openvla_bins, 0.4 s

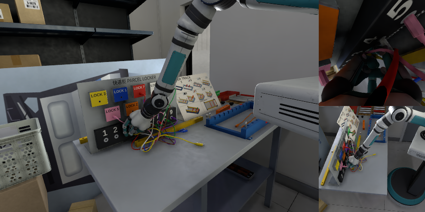R -148 133 793, -60 65 46, 33 73 -61, 25, tips 0 17 121, 9 -9 145, -15 -21 75, 12 -15 97, -10 6 143. Base. Camera 386, -7 -96 -27

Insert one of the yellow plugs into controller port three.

124 129 126 128 128 128 51 128 128 129 128 128 128 128 128 128 128 128 128 128 129 128 128 128 128
